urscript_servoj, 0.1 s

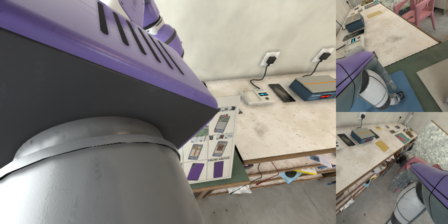R joints 122 24 -66 126 -98 113 -83, 355 -11 1253, 0 0 -100, 100 0 0, 96, tips 15 -12 123, 21 106 124, 4 106 125, -13 107 122. L joints -20 113 -23 108 62 15 46, 344 389 898, -5 -25 -97, -98 21 0, 1, tips 15 -35 124, 16 -58 125, 6 -44 75, -10 -40 66. Torso joints 498. Base. Head 70 50. Camera 74 73 1387, 22 61 -76, 94 -34 0
servoj([2.1369, 0.4148, -1.1493, 2.2012, -1.7022, 1.9755, -1.4539]) # right
rq_move(0) # right
set_thumb([0.015, -0.012, 0.123]) # right
set_index([0.021, 0.106, 0.124]) # right
set_middle([0.004, 0.106, 0.125]) # right
set_ring([-0.013, 0.107, 0.122]) # right
servoj([-0.3566, 1.9653, -0.4085, 1.8791, 1.0778, 0.2638, 0.7983]) # left
rq_move(253) # left
set_thumb([0.015, -0.035, 0.124]) # left
set_index([0.016, -0.058, 0.125]) # left
set_middle([0.006, -0.044, 0.075]) # left
set_ring([-0.010, -0.040, 0.066]) # left
set_torso([0.498])
set_base([0.000, 0.000, 0.0000])
set_head([1.2256, 0.8674])

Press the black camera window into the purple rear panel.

servoj([-0.3719, 1.9558, -0.3928, 1.8722, 1.0734, 0.2597, 0.7965]) # left
rq_move(252) # left
set_middle([0.006, -0.043, 0.075]) # left
set_ring([-0.010, -0.040, 0.067]) # left
